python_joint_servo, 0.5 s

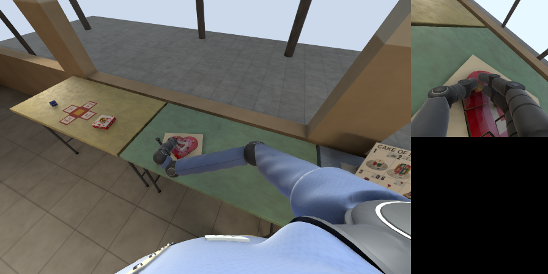R joints 47 12 -98 89 55 -79 111, 812 123 53, 82 -9 -56, 15 -92 37, 3, tips 0 -15 177, 15 6 177, -15 15 179. Torso joints 849. Base. Head -10 50. Camera 133 -16 880, 63 -11 -77, -17 -99 0
arm.servo_j([0.825, 0.212, -1.705, 1.555, 0.967, -1.372, 1.936])
arm.gripper.move(0.003)
arm.move_thumb(0.000, -0.015, 0.177)
arm.move_index(0.015, 0.006, 0.177)
arm.move_middle(-0.015, 0.015, 0.179)
torso.move(0.849)
base.move(0.000, 0.000, 0.000)
head.move(-0.170, 0.870)

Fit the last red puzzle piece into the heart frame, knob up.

arm.servo_j([0.808, 0.210, -1.691, 1.543, 0.958, -1.354, 1.935])
arm.gripper.move(0.000)
arm.move_thumb(0.000, -0.011, 0.175)
arm.move_middle(-0.015, 0.007, 0.176)
torso.move(0.850)
